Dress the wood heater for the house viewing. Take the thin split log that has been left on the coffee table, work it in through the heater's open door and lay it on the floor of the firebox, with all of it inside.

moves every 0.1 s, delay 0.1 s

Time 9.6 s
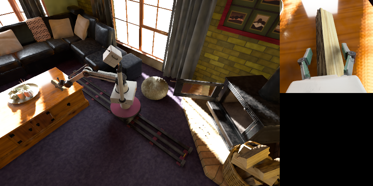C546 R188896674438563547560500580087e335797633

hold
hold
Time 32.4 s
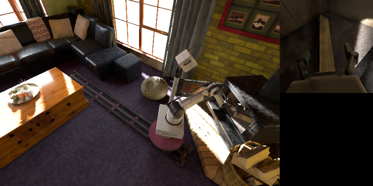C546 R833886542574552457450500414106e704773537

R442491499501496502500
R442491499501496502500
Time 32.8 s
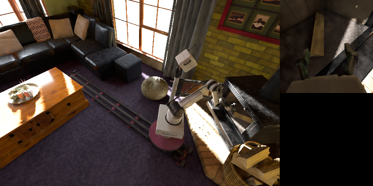C546 R814883541575554461454501411106e697760537

R442487499500497502500
R443486499500497502500
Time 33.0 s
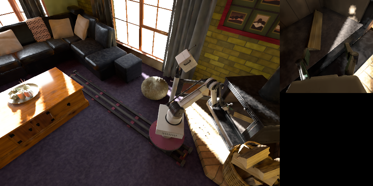C546 R804882541575554463456501410106e693755537

R444485499500496503500
R448485499501496502500
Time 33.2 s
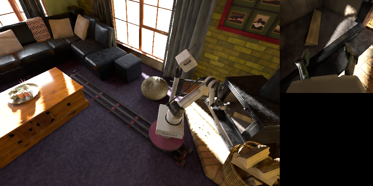C546 R794879541576555465458500409106e689749537

R454486499501497502500
R465489499501498502500
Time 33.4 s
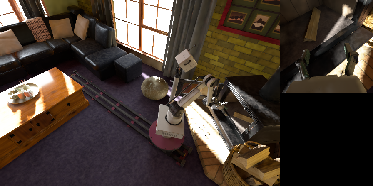C546 R785877541576556467460500408106e685744537

R476492499500498501500
R487496499500499501500
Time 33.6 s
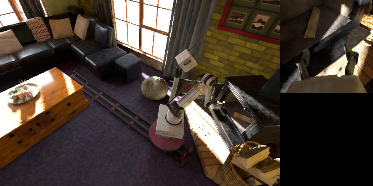C546 R778874541576557468461500408106e681740537

hold
hold
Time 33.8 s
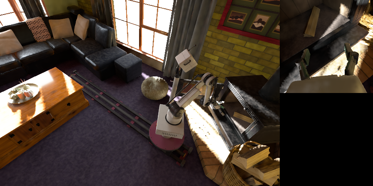C546 R775873541576557469462500407106e679739536

hold
hold
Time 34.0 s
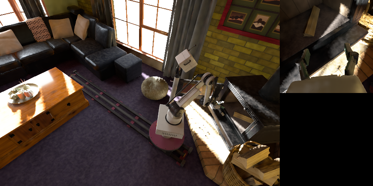C546 R774873541576557469462500407106e679738536

hold
hold
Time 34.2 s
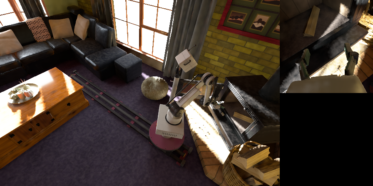C546 R774873541576557469462500407106e679738536

hold
hold
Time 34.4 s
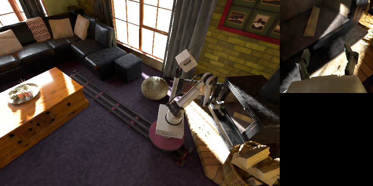C546 R774873541576557469462500407106e679738536

hold
hold
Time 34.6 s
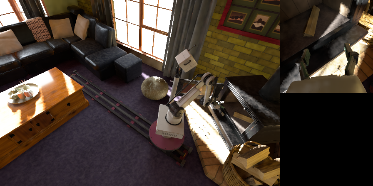C546 R774873541576557469462500407106e679738536

done
